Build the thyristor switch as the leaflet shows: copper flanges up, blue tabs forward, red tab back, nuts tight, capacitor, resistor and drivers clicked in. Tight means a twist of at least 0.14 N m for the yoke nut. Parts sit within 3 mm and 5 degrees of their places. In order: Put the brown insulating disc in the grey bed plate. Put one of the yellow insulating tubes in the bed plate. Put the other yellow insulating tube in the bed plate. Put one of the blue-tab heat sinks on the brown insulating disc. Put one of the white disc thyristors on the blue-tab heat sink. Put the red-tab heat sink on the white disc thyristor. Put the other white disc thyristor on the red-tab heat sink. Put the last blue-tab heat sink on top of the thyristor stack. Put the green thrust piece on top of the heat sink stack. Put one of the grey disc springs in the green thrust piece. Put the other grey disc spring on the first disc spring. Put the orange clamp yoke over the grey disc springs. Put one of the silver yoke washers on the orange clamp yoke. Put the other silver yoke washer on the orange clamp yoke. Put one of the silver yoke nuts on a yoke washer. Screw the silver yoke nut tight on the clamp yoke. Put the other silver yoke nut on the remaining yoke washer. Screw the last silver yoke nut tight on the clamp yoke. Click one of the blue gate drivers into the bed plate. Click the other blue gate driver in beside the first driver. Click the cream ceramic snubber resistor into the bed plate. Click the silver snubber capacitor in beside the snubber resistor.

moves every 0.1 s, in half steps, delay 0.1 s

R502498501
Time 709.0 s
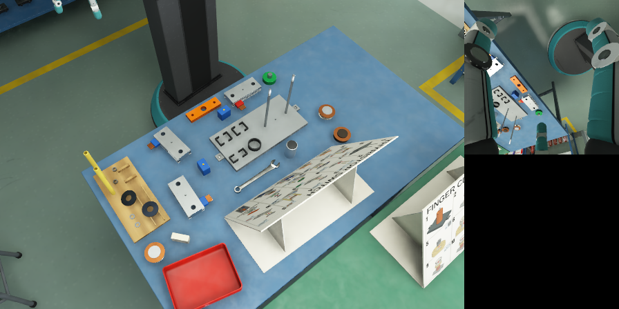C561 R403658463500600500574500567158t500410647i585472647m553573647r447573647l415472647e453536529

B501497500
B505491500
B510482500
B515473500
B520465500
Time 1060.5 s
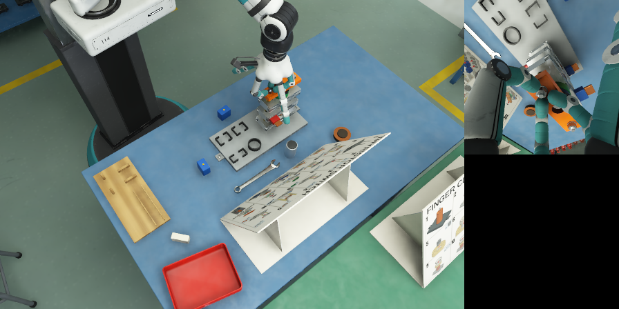C561 R525708420500600500566500576016t500484632i613463629m510513633r491513632l387464629e447592460

R497496500500398500500
R497496500500396500500
R497498500500396500500
R497498500500410500500
R497498500500450500500
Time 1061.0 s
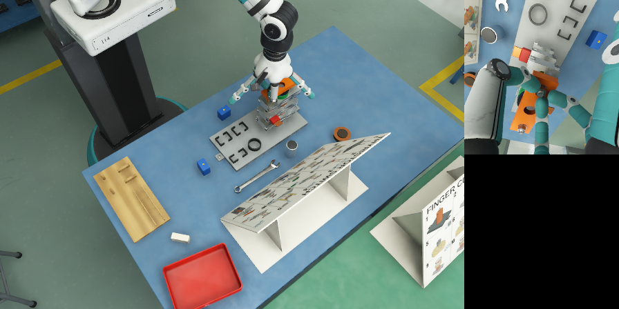C561 R525708420500600500477500597016t500484632i613463629m510513633r491513632l387464629e447592460

hold
hold
Rt500501500m499500500
Rt500504500m497497500r502497500
Rt500505500m497496500r503496500
Rt500505500m497496500
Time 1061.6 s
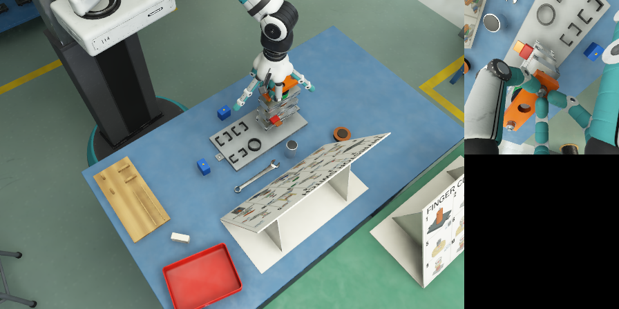C561 R525708420500600500471500596013t500485633i613463629m508512633r492512633l387464629e447592460

Rt500499500m497496500r503496500
Rt500502499m499499499r501499499
Rt500509493i498501502m495494494r504494494l504501503
Rt500515488i495502504m492490489r507490489l506502505
Rt500516486i493503507m492489488r508489488l506502505
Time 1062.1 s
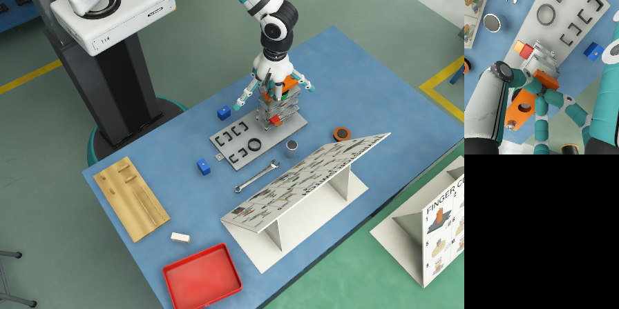C561 R525708420500600500471500596008t500487633i610464631m507509633r493510632l390465632e447592460

Rt500517486i493502506m491488488r509488488l506502505
Ri495502504l506502505
Rt500517485i496501503m491487487r509487487l506502505
Ri496501503l506502504
R497500500500518500500i497501502l507502504
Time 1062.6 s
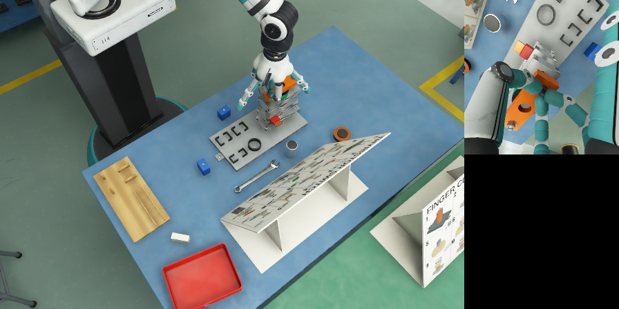C561 R525708420500600500471500596008t500487633i602467638m507509633r493510633l399467639e447592460

R497500500500544500500l507502504
R497500500500558500500l507502504
R497500500501562498500i498501501m490488487l507502504
R497500500501564498500i497501502
R497500500500564500500
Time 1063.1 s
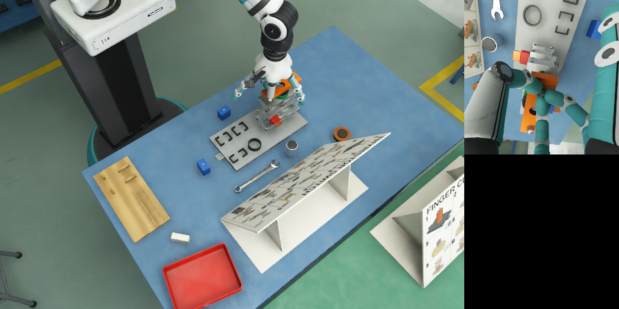C561 R525708420500600500522500598008t500487633i598468641m507509633r494510633l409470644e447592460

R497500500500564500500i496501502l502501501
R496500502500564500500
R494498501500562500500
R494498501500562500500i497501501l501500500
R494498501500564500500
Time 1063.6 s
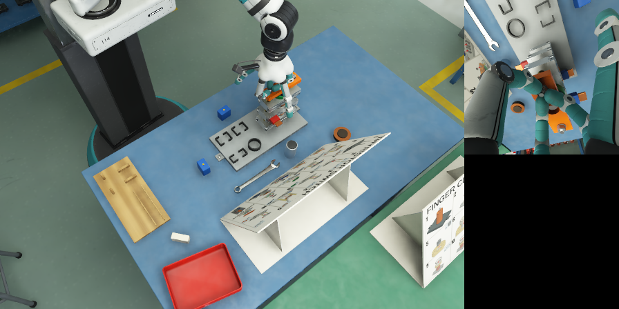C561 R525708419500600500573500569008t500487633i594470643m507509633r494510633l411471645e447592460

R496498502500564500500i497501502
R496498502501562498500i497501501r508486487
R496498502501562498500
R494498501500564500500
R494500501500564500500
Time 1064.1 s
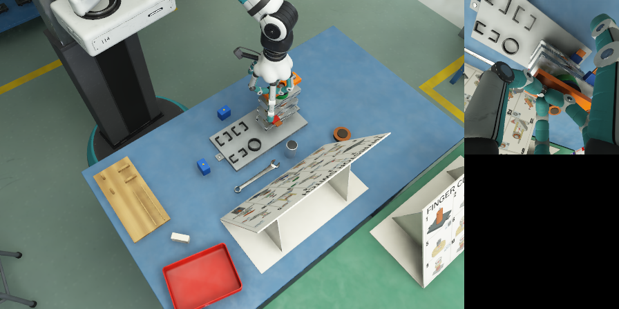C561 R525708419500600500599500516008t500488633i589471645m508509633r494511633l411471645e447592460

R496500502500544500500
R494500501502518501500
Rm487489486r506484486
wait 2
R497498500
hold
Rm486490486r506483486
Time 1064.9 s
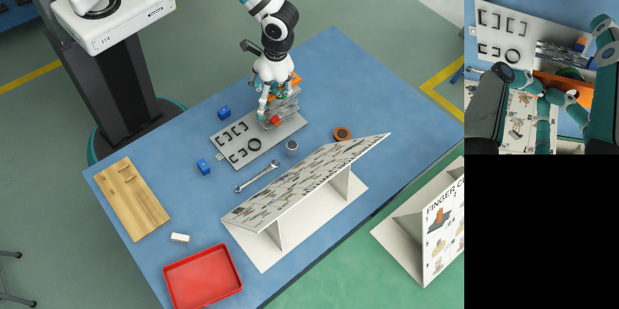C561 R525708420500600500600500496008t500488633i589471645m509508633r495512633l411471645e447592460

hold
Rt500513489m490491490r505488490
Rt500505497m496497497r502495497
Rt500499500m501500500r500501500
Rm501501500
Rt500498500r499501500
Rt500498500m501502500r499501500
Rt500496500i502499499m502503500r497503500l498499499
Rt500498500
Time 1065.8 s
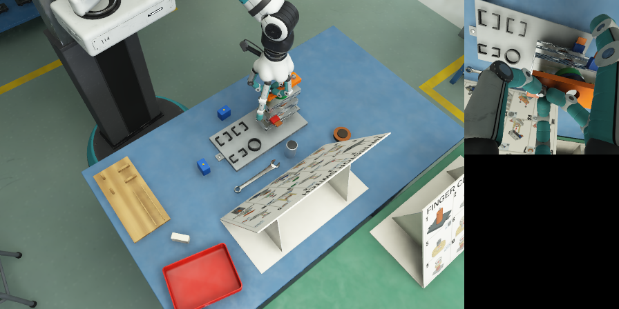C561 R525708420500600500600500496012t500486633i589471645m510509633r494513633l411471645e447592460

Ri508498496m501503500r498501500l492498496
Ri512496493m499502500l487496493
Ri513496492r499499500l487496492
Ri512496492r499499500l487496491
Ri510497493l489496491
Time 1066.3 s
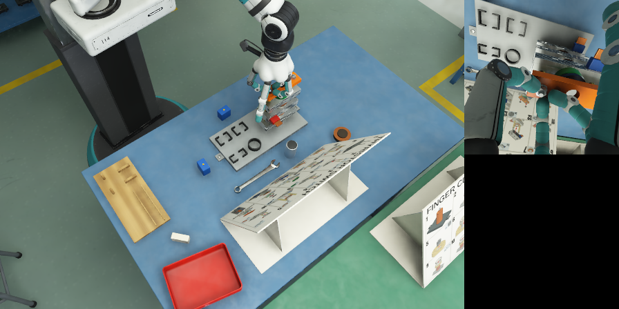C561 R525708420500600500600500496016t500484633i603467637m510513633r491514633l397466637e447592460

Ri508497494l491497493
Ri506498495r500499500
R497498500500494500500
R496498499498460499500l499500499
R494500501500422497500
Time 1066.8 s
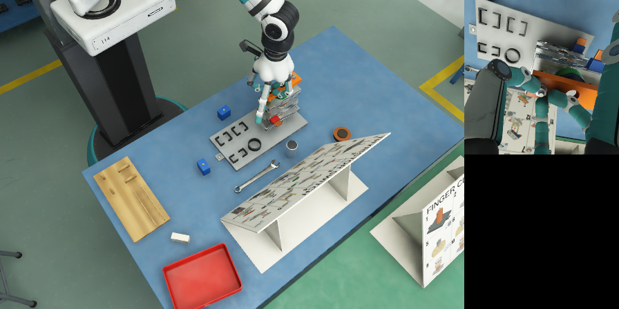C561 R525708420500600500600500502016t500484633i612464630m510513633r491513633l388463630e447592460

R494498501500404500500
R497498500500402500500i502499498
R499498502500402500500
R497498500500402500500
R497498500500402500500i500500499
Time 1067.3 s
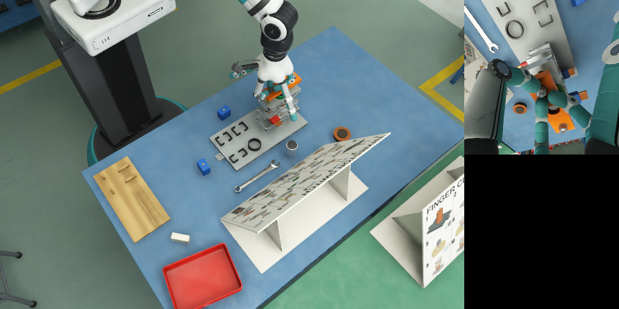C561 R525708420500600500552500585016t500484633i613463629m510513633r491513633l387464629e447592460

R496498499500410500500
R497498500500444500500
R497498500
Ri500500501
hold
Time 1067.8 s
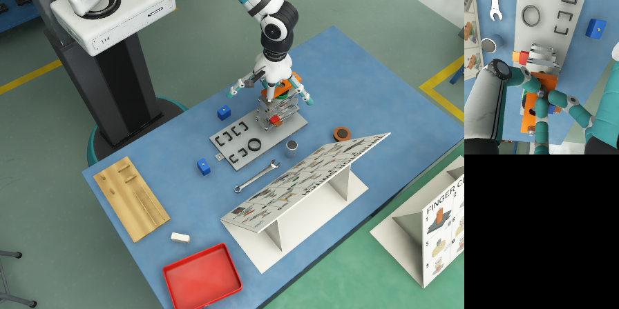C561 R525708420500600500511500599016t500484633i612463629m510513633r491513633l387464629e447592460

Rt500502500i500500501m498499500r501498500
Rt500505500m496496500r503496500
Rt500505500r503496500
Rt500500499m497495500r503495500
Rt500501499i501500499m499499499r501499499
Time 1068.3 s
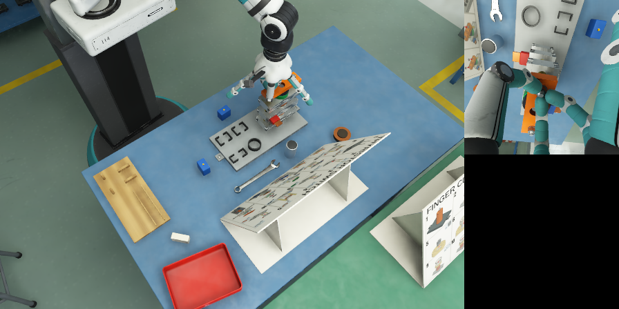C561 R525708419500600500512500599010t500487634i612463630m507510634r492511634l387464629e447592460

Rt500508494i500501500m496495494r504494494l502501502
Rt500514490i497501503m493491490r507491490l506502505
Rt500517486i495502505m491488488r509488487
Ri494502505l506502505
Rt500517486i494502505m491488488r509487487l506502505
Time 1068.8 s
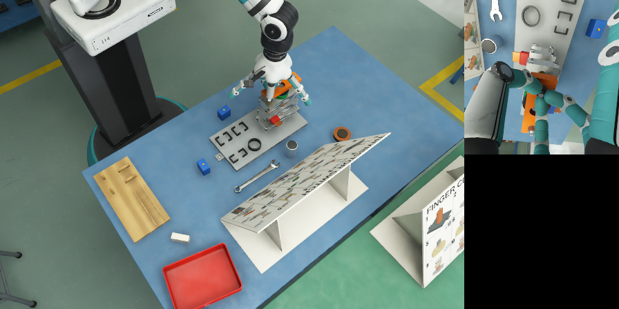C561 R525708420500600500512500599008t500487633i606466635m507509632r493510633l393465634e447592460

Ri494502504l506502505
Ri495501503l506502504
R497498500500504500500t500517485i497501502l506502504
R497498500500528500500i494502503l507502504
R497498500500552500500i494502504l507502504
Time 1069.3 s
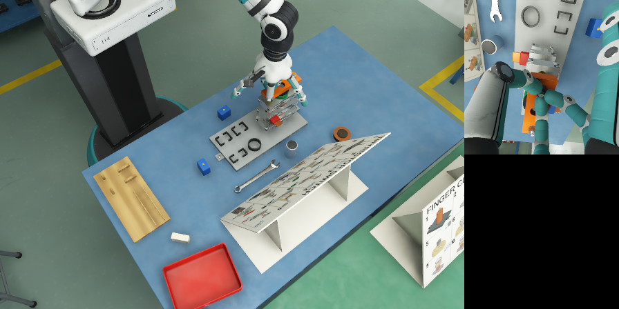C561 R525708419500600500521500598008t500488633i599468640m508509633r494510633l401468640e447592460

R496498502501564498500l507502504
R494498501501568498500i495502503r508485486l506502503
R496500499500568500500i498501501m488489487l505501502
R497500500500566500500
R497500500500566500500t500516486i499500500r506483485
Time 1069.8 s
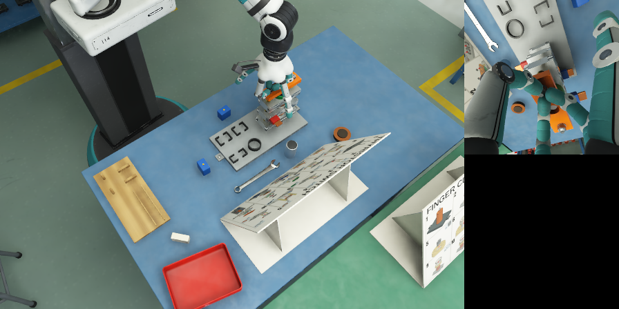C561 R525708420500600500574500567009t500488632i593470644m510508633r495512633l410471645e447592460

R497500500500568500500
R497500500500568500500i498500501m486490487r505482485
R497500500500566500500i497501501m485491486
R497500500500566500500
R498500499500564500500
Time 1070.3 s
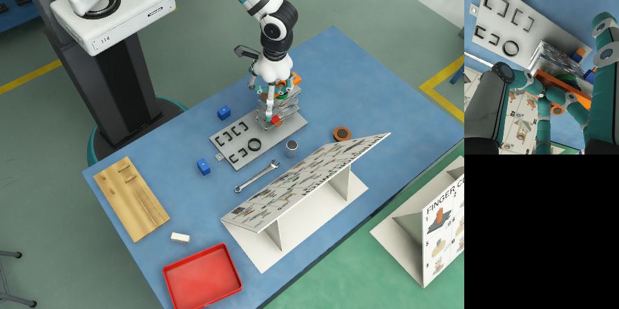C561 R525707420500600500599500516009t500488632i590471645m511507633r495513633l411471645e447592460

R498500499500540500500m482493486r505481485
hold
Rt501515487r504480485
hold
Rt501515487m481495486r503479484
hold
R497498500
Rt501515487m480496486
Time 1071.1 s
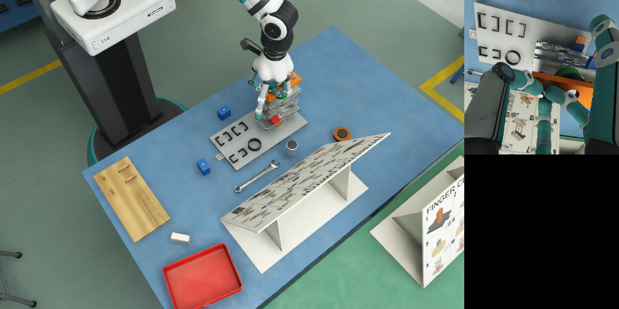C561 R525707420500600500600500492008t500488632i589471645m509506633r496513633l411471645e447592460

Rt501515487m482496487r504478483
Rt501516486m485494488r504479483
Rt501514488m488494490r504481485
Rt500506496m495497497r502492495
Rt500499500m501500500r501500500
Rr500501500
Rt500499500m501501500r499501500
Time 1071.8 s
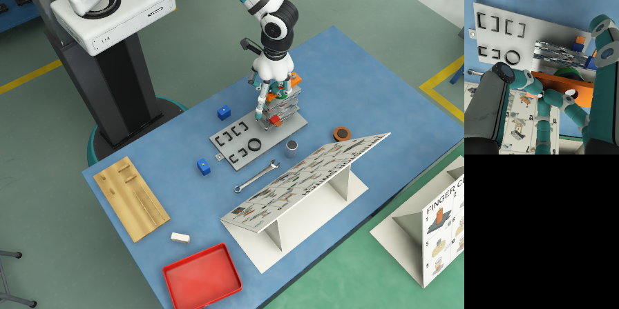C561 R525707420500600500600500492009t500488633i589471645m507508632r495513634l411471645e447592460

Rt500498500m500502500r499501500
Rt500497500m501503500r498502500
Rt500497500m501504500
hold
Ri511496494m501502500r499500499l489497494
Ri513496492r498498499l484495491
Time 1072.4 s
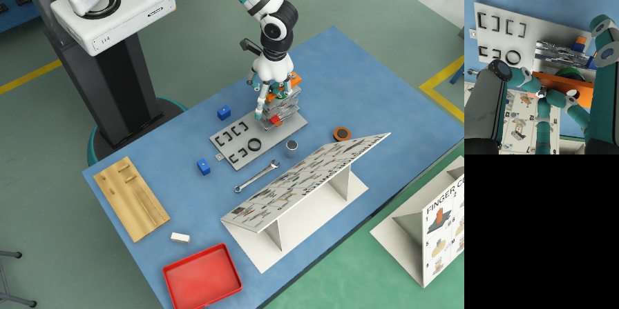C561 R525708420500600500600500493016t500484633i589471645m509512632r493516634l411471645e447592460

Ri517494490
Ri515495490l488496492
Ri511496492l491497492
Ri506498495l493498494
hold
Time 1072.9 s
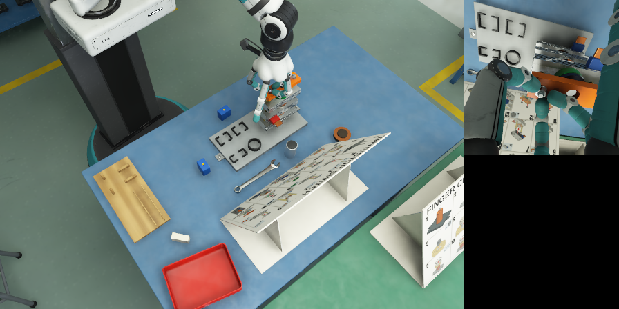C561 R525708420500600500600500493016t500484633i611464631m509513632r491514633l391464632e447592460

R497484498
R497468498i501500499l496499496
R497458498
R497458500
R497472500
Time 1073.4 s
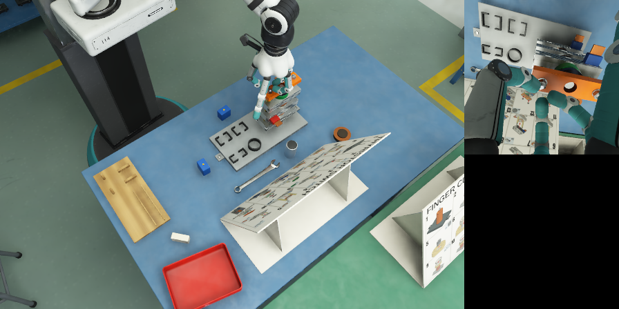C561 R525702419500600500600500493016t500484633i612464630m509513632r491514633l390464632e445590461

Rl498499497
hold
hold
hold
Rt500494504m504505505r496504504
Rt500476513m516522515r485520514
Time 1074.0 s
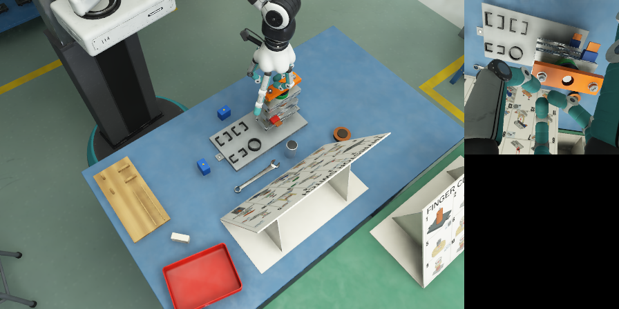C561 R525699419500600500600500493016t500484633i612463629m509513632r491514633l391465633e444589461

Rt500449517m530542518r470541517l497499498
Rt500441511m538552510r462552510
Rt500453501m529541500r470541500l496499496
Rt500471495m517524495r482524495
Rt500487497
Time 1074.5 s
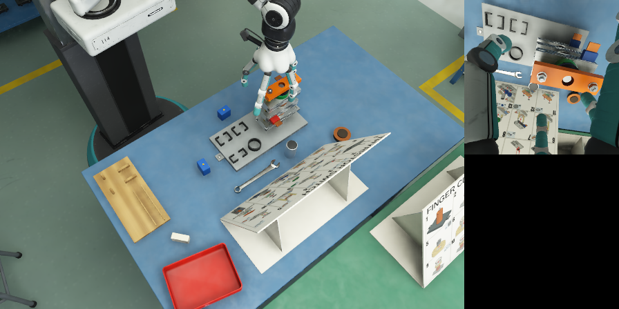C561 R525699420500600500600500493148t500419649i612463629m548567649r452567649l389464631e444589461

Rr497504499
hold
R497496500t500503500m500499500r501499500
R494482498t500508500m498496500r504495500
R489464494500498500500t500511500m495493500r505493500
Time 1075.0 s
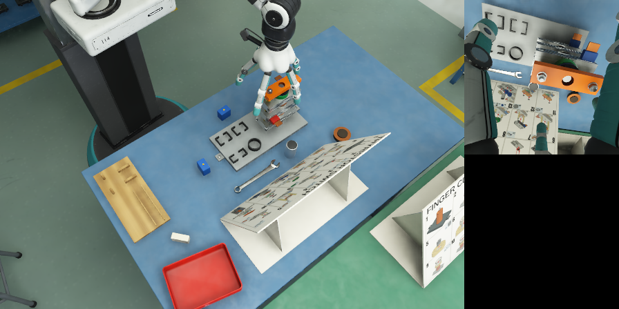C561 R525697419500600500600500493158t500414647i612464629m552571647r449571647l387464629e444589461

R475462483500492497500t500511500m494492500r506492500
R459472471501486496500t500508500m494492500r506492500
R440498456504478495500t500506500m494492500r506491500
R426528443504472495500t500504500m494491500r507491500
R419550438502470494500t500504500m493491500r507491500
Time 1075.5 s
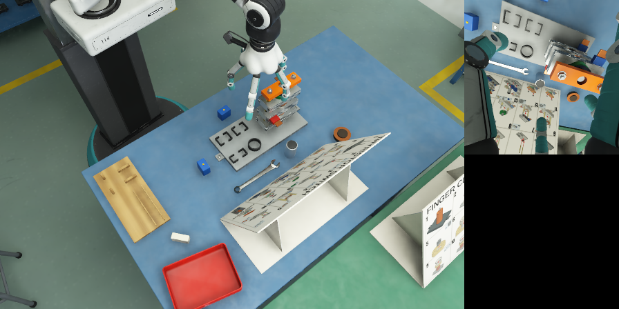C561 R512695410503600502600496509128t500427647i613464629m542558647r458558647l387464629e436585459

R419558438502470494500t500506500m493491500r507491500
R418562439502470494500t500507500m493491500r507491500
R418564439499470494500t500508500m493491500r507491500
R420568440499470494500t500508500m493491500r507491500
R421570442501472493500t500508500m493490500r507490500
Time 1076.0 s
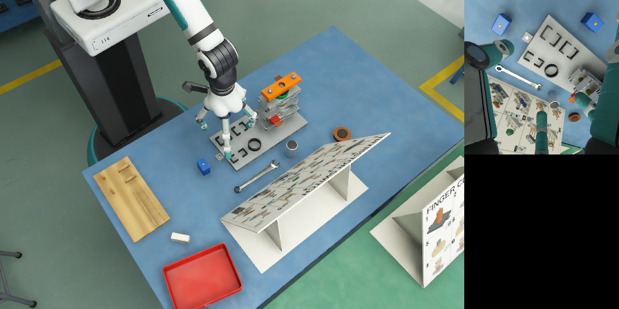C561 R491713393508600506592490537099t500437647i613464629m532545647r468545647l387464629e431587448

R429576448501476493500t500508500m493490500r507490500
R439580455499478494500t500508500m493490500r507490500
R454578467498484496500t500509500m493490500r507490500
R472568478498490499500t500510500m493490500r507490500
R485552491498494499500t500511500m493490500r507490500
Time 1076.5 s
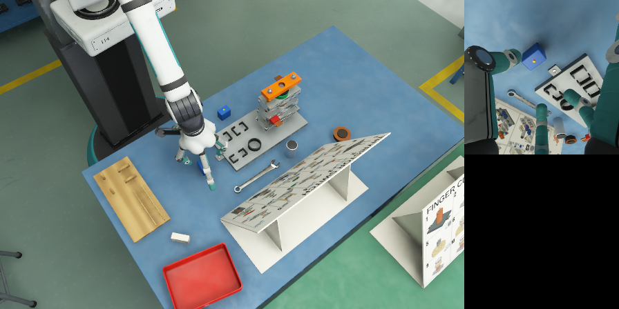C561 R477733382512599508584486552071t500449647i613464629m523532647r477532647l387464629e430595436

R492538497t500511499m497495499r503495499
R496520499t500511499m496495499r503495499
Rt500511500
Rt500511500m498498500
Rt500505499i499500501m497496499r503496499l501500501
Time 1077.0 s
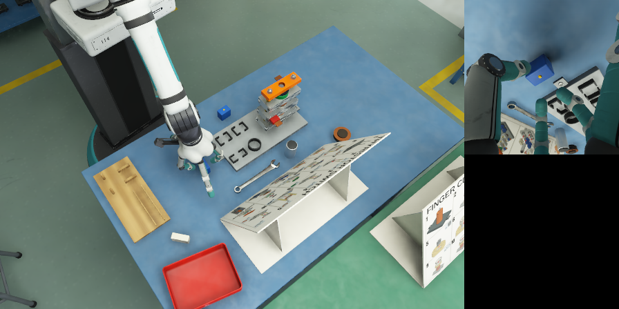C561 R476740381512599508583486554044t500467647i613464629m517524646r483523646l387464629e432600431

R499500502t500501499i500500499m500500501r500500501l500499500
Rt500502500l500499500
Rt500509497i498501502m497495498r503496498l502501502
R500500503t500499501i501500499m501500500r500501500l500501500
Rt500500501m501501500
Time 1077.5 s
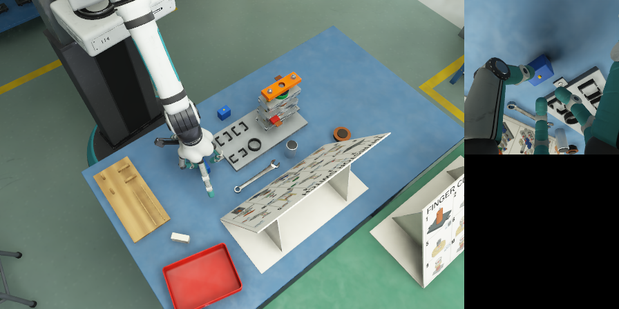C561 R476740381512599508583486554035t500474645i612464630m515520646r485520645l388464630e432600431

hold
R497498500
hold
R497504500
R497524500
R496538499
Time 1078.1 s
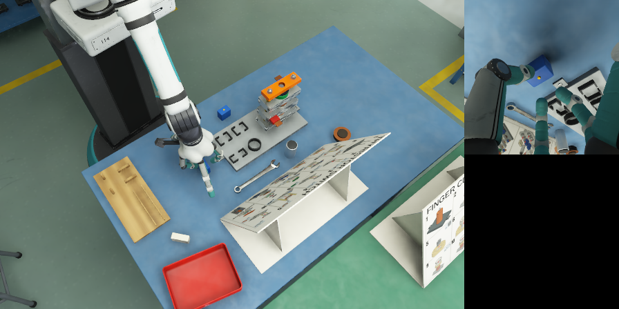C561 R476743381512599508583486554041t500472647i612464629m517523646r484523647l387464629e433602430

R498536499
R497526500500500500500
R497512500
hold
hold
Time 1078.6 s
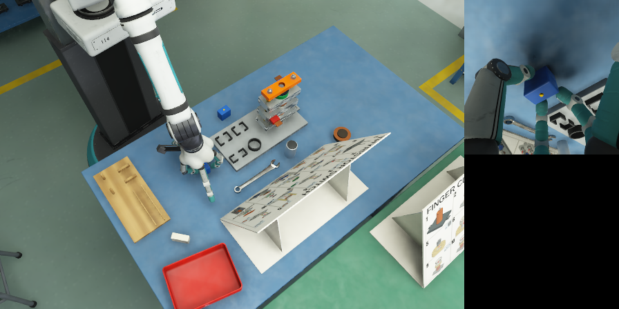C561 R476749381512599508583486554041t500472647i612464629m517523646r484523647l387464629e434605427

Rt500503500m498498500r501498500
Rt500506500m497496500r503496500
hold
R499498502t500506500m497496500r503496500
Rt500506500m497496500r503496500
Rt500506500m497496500r503496500
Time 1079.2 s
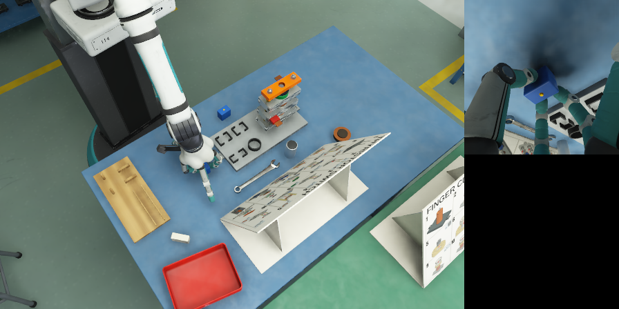C561 R476749381512599508583486554029t500479647i612464629m514519647r487519647l387464629e434605428

Rt500504498m498498499r501498499
Rt500513492i499500501m493490494r506490494l503501503
Rt500522485i497501503m488483488r511483488l505501505
Rt500526483i495502505m487480486r514480486l506502505
Ri494502505r513481487l506502505
Ri494502505l506502505
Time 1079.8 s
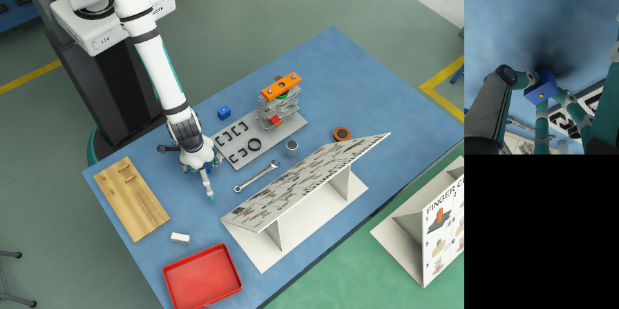C561 R476749381512599508583486554024t500481646i610464631m511518646r488517646l391465633e434605428

Ri494502505r511481488l506502505
Ri494502504l506502504
Ri494502504l506502504
Ri493502504l505501503
Ri493502504m489480488l506502504
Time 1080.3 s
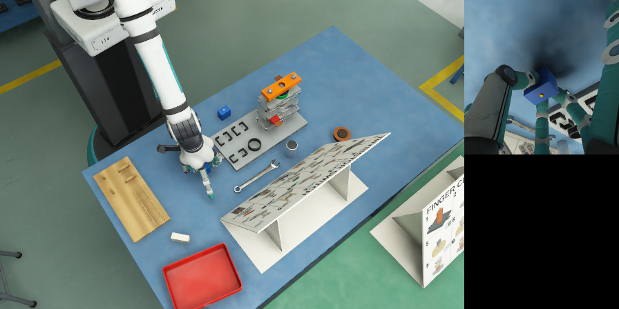C561 R476749381512599508583486554024t500481646i600468639m511517646r489517646l401468640e434605428

R498496499i493502504
hold
Ri495501503m490480487
Ri495501503
hold
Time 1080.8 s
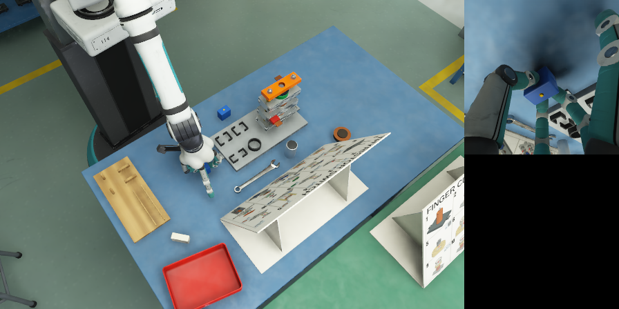C561 R476749381512599508583486554024t500481646i592470643m511517646r489517646l406470644e434605428

R499496502
R499482502
R498464503500502500500r510481488
R504454511500510500500
R513454520500522503500
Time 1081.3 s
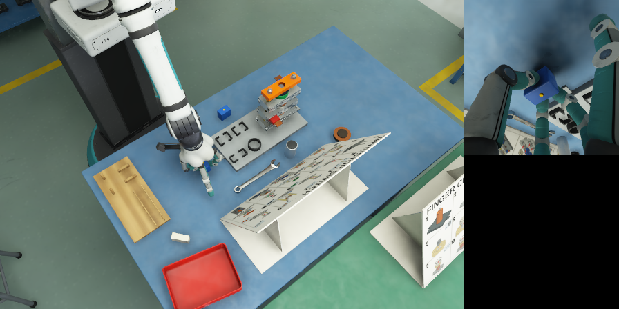C561 R476744381512599507584486553024t500481646i589471645m511517646r489517646l406470644e433601431

R522468530500536503500
R531482539500546503500
R533492546501554506500
R535494547499556504500
R535496550500558503500m491480487r509480488
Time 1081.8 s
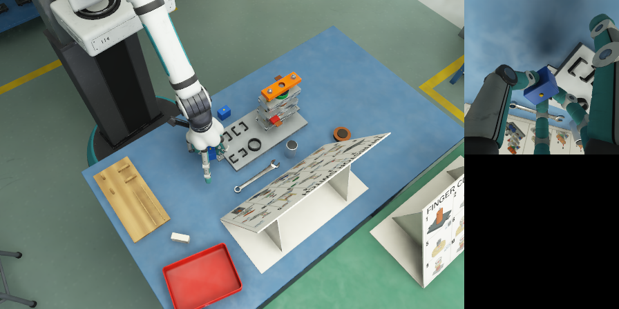C561 R484738391510599503598490515024t500481646i589471645m511517646r489517646l406470644e436596439

R535496550502558501500
R536496548500558500500
R537496547498558499500
R535498550498560499500
R533496548498558499500
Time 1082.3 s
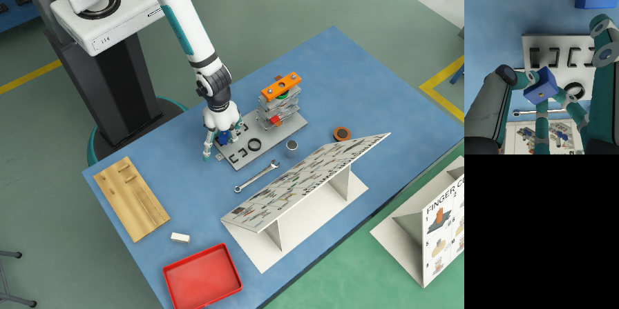C561 R495737404509600496591490461024t500481646i589471645m511517646r489517646l406470644e442594448

R531496544500554497500
R529498538500548497500
R522500530500540497500
R516502525500532497500
R509510517501520498500
